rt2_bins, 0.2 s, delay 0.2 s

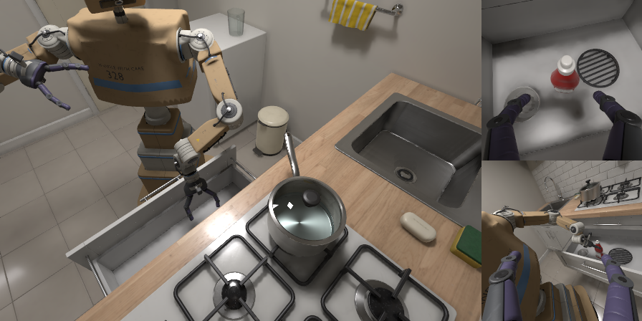R 280 -101 647, 4 94 -35, 90 -19 -40, 126, tips 0 -74 146, 0 74 147. L 470 294 202, 46 29 -84, 55 -84 1, 102, tips 0 59 146, 0 -59 147. Camera 913 454 1065, -64 -2 -77, -4 100 1

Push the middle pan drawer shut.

0 128 128 128 128 128 128 0 128 128 128 128 128 128 106 123 154 124 131 141 48 128 128 128 128 128 128
